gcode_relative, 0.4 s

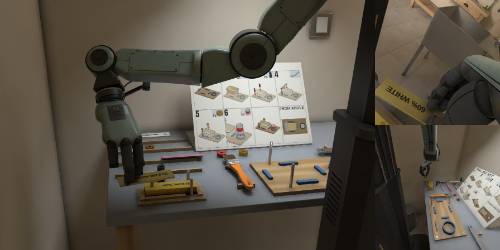R 55 519 102, 1 -3 -100, -96 -29 0, 12, tips 19 40 148, 30 65 148, 8 77 152, -14 51 67. Base. Camera -668 437 472, 94 -6 -33, -6 -100 1

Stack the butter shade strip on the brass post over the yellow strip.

G91 G1 X0.0 Y0.0 Z0.0 A0.0 B0.0 C0.0 S0.0
M100 (base) 16.3 -1.1 -8.0
